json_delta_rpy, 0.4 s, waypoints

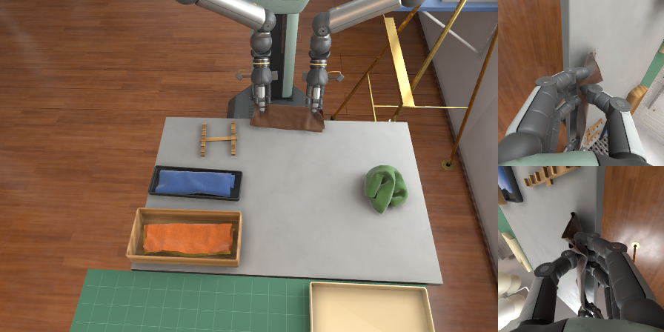R 520 -32 833, 63 4 -78, -78 -1 -63, 0, tips 0 -5 146, 23 0 145, 0 12 149, -23 3 146. L 517 161 828, 63 -3 -77, 77 -1 63, 0, tips 0 7 144, 23 3 143, 0 -10 150, -23 4 144. Base. Camera 1445 10 1870, -54 -6 -84, -6 100 -4

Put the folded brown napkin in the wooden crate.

{"right": {"position": {"x": 8.8, "y": 1.4, "z": 28.8}, "rotation": {"roll": 0.4, "pitch": 3.0, "yaw": 0.4}, "thumb": {"thumb_x": 0.0, "thumb_y": 15.6, "thumb_z": -8.4}, "index": {"index_x": 0.0, "index_y": -1.6, "index_z": -0.8}, "middle": {"middle_x": 0.0, "middle_y": -13.0, "middle_z": -5.0}, "ring": {"ring_x": 0.0, "ring_y": -3.5, "ring_z": -1.8}}, "left": {"position": {"x": 9.1, "y": -1.6, "z": 29.1}, "rotation": {"roll": -0.5, "pitch": 3.0, "yaw": 0.0}, "thumb": {"thumb_x": 0.0, "thumb_y": -13.6, "thumb_z": -7.0}, "index": {"index_x": 0.0, "index_y": 0.6, "index_z": 0.5}, "middle": {"middle_x": 0.0, "middle_y": 16.8, "middle_z": -6.7}, "ring": {"ring_x": 0.0, "ring_y": 2.8, "ring_z": -0.9}}, "base": {"forward": -0.8, "left": 0.7, "turn_left": -0.1}}
